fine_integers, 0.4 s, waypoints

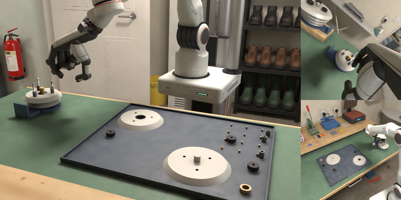R 613 -210 941, -1 -6 -100, 13 -99 6, 30, tips 23 31 157, 23 103 158, 9 62 105, -14 57 94, -30 55 85. Base. Camera 1359 527 1263, -81 -46 -36, -50 87 0
61267,-21008,94058,30742,1928,-140,3042,2315,3062,15676,2311,10253,15804,904,6215,10524,-1401,5722,9402,-3015,5524,8472,0,0,0

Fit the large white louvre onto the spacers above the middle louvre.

61404,-11553,90953,29798,8515,48,2999,2327,3133,15648,2310,10264,15810,906,6216,10535,-1406,5731,9396,-3067,5598,8421,-1,-2,0
